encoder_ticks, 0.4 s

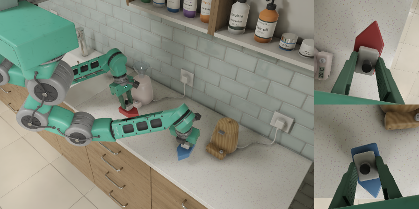R joints 51 -33 80 60 58 -118 162, 355 -548 939, 35 7 -93, 19 -98 0, 35. L joints -49 -1 59 55 142 129 -85, 336 -207 969, -1 -22 -98, -100 1 0, 35. Torso joints 410. Base. Camera -318 -958 1830, 57 49 -65, 65 -76 0
2623,1669,2962,2727,2709,704,3892,35,1488,2039,2714,2671,3665,3519,1080,35,410,0,0,2048

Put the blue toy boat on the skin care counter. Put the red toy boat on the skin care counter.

2697,1890,2889,2556,2684,748,3872,29,1431,2224,2581,2539,3689,3425,1180,29,410,0,0,2048
